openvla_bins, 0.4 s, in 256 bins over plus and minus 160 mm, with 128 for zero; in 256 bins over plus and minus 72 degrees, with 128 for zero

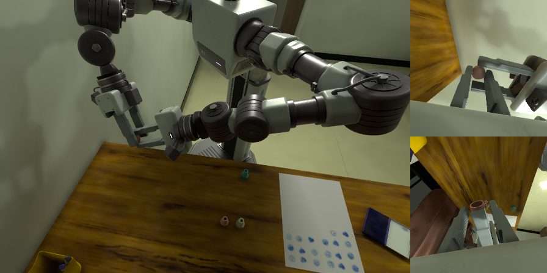R -169 10 554, 28 88 39, 19 -45 87, 44. L -181 6 555, -94 17 30, -28 -88 -38, 25. Camera 671, 2 -65 -76

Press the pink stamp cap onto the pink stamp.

128 131 130 128 128 128 107 128 128 128 128 128 128 49
